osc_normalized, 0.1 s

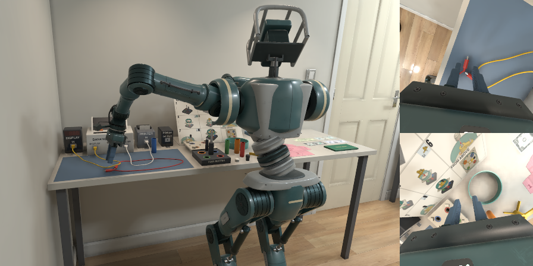R 483 -18 184, 23 -13 -96, -49 -87 0, 28. L 245 633 57, -4 26 -96, 98 17 0, 27. Base. Camera -909 644 460, 91 -33 -24, -33 -94 3

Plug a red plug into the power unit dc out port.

[0.000, 0.000, 0.000, 0.000, 0.000, 0.000, 0.50, 0.005, -0.002, -0.063, 0.000, 0.000, -0.028, 0.50, 0.000, 0.000, 0.000]
